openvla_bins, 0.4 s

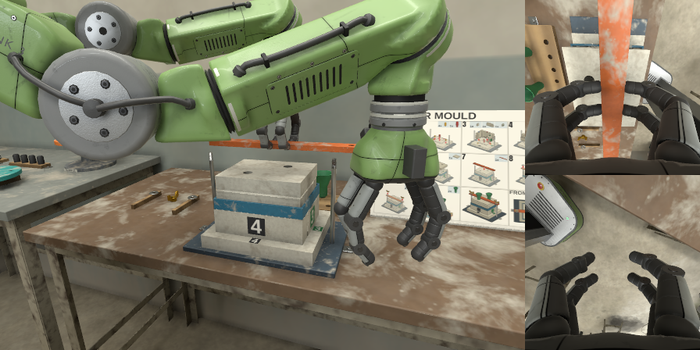R 157 88 410, 4 96 29, 100 -6 8, 48, tips 18 -32 147, 18 32 147, -18 31 147, -18 -31 147. L 39 -56 686, 4 96 28, -36 27 -89, 24, tips 19 20 130, 18 -20 131, -18 -20 130, -18 20 130. Base. Camera 371, -4 -96 -29

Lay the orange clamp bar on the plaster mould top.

128 128 128 128 128 128 98 128 128 128 128 128 128 128 128 128 128 128 128 109 130 145 124 128 127 19 128 128 128 128 128 128 128 128 128 128 128 128 128 128 128
